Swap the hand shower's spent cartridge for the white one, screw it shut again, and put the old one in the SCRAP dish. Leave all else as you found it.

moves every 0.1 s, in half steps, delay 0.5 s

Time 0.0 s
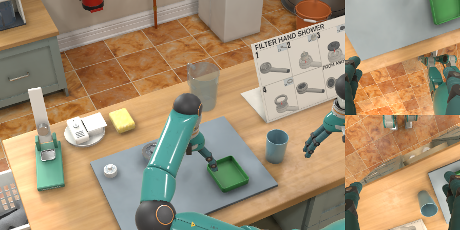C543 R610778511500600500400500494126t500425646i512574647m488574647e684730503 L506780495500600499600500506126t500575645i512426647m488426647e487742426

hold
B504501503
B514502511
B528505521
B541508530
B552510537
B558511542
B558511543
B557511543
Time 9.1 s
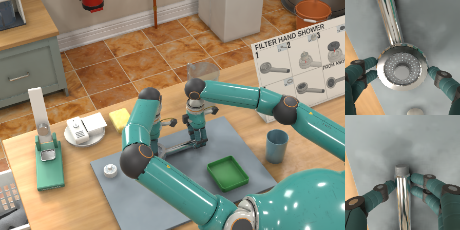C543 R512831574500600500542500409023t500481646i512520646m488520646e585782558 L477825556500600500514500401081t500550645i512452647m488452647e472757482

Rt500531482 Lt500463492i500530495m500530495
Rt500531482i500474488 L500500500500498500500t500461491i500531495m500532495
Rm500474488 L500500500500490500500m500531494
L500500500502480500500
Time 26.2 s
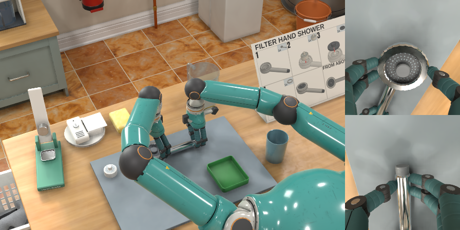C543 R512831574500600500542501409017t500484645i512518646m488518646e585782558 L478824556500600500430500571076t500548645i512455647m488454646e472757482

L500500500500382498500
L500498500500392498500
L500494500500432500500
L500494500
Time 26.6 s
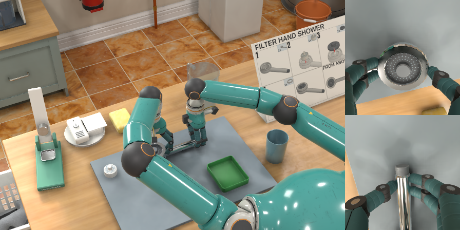C543 R512831574500600500543501409017t500484645i512518646m488518646e585782558 L478824556500600500402500482076t500548645i512455647m488454646e474755482

L500496500
hold
hold
hold
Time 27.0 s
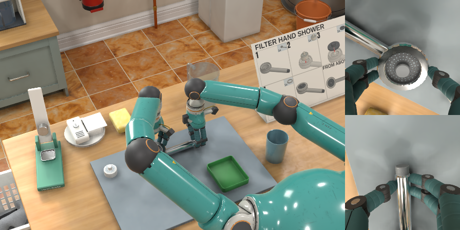C543 R512831574500600500543500409017t500484645i512518646m488518646e585782558 L478824556500600500450500413076t500548645i512455647m488455647e477751483

L500488500
L498474498500502500500
L494464483500518500500
L488464464500536500500
L480472443500558500500
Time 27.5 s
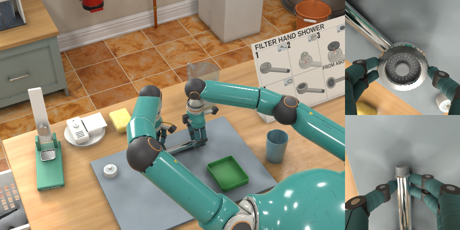C543 R512831574500600500543500409017t500484645i512518646m488518646e585782558 L478823556500600500459500409076t500548645i512455647m488455647e477750483

L474484427500576502500
L473500420500582502500
L473512422498582500500
L477538437498566500500
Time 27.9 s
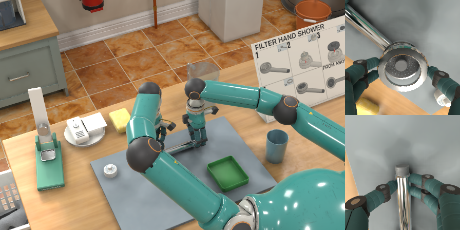C543 R512831574500600500543500410017t500484645i512518646m488518646e585782558 L477818554500600500454500411076t500548645i512456647m488454647e477750480

L485560456498546502500
L493566477498524502500
L497560492
L498544498
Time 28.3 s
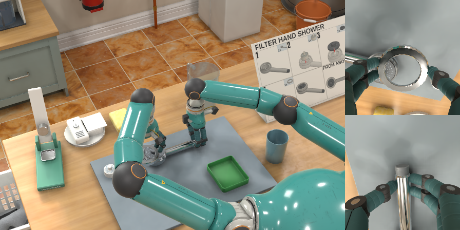C543 R512831574500600500543501409017t500484645i512518646m488518646e585782558 L472814540500600501416500446076t500548645i512456647m488454647e467760465

L500528500
L500512500500500500500
L500504500
hold
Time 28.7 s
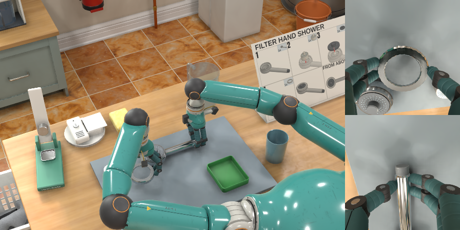C543 R512831574500600500542500409017t500484645i512518646m488518646e585782558 L469825530500600500402500480076t500548645i512456647m488454647e459778457

hold
Lt500491500i500506500m500508500
L500500500500498500500t500499500i500500501m500500501
L500500500500500500500t500501500i500498500m500498500
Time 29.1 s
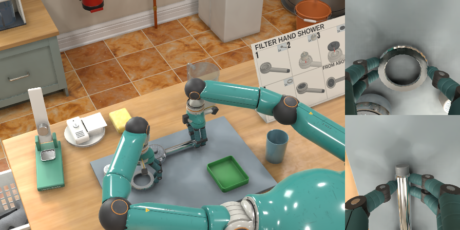C543 R512831574500600500543500409017t500484645i512518646m488518646e585782558 L469832530500600500402500481076t500548645i512456647m488454647e459780456

L500500500500504500500t500503500i500497500m500497500
L500500500500502500500t500504500i500497500m500497500
L500498500t500506500i500493500m500495500
L500492500t500503500
L500486500
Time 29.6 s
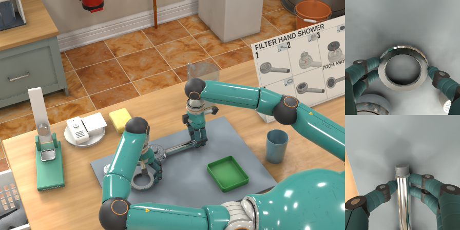C543 R512831574500600500543500409017t500484645i512518646m488518646e585782558 L469832530500600500402500480077t500549645i512455647m488454647e459780456

L500480500
L500478502
L500480502
L500486500
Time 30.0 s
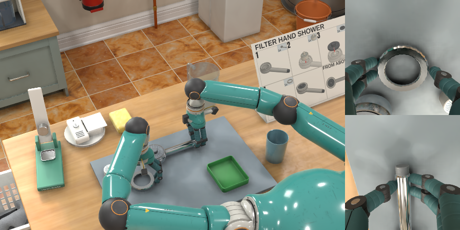C543 R512831574500600500543500409017t500484645i512518646m488518646e585782558 L469832530500600500402500481085t500553645i512451647m488450647e459780456

L500492498
hold
hold
hold
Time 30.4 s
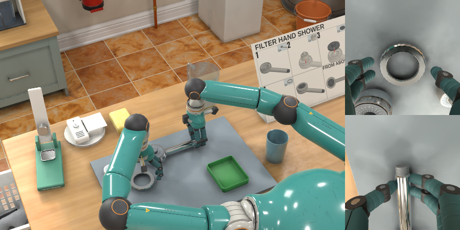C543 R512831574500600500543500409017t500484645i512518646m488518646e585782558 L469828530500600500402500481090t500554645i512447647m488448647e459779456

L500486502t500488500i500507500m500508500
Ri500473487 L502468502500498500500t500484500i500511500m500511500
L505452513500492500500t500487500i500511500m500511500
L509444529500482498500i500511500m500512500
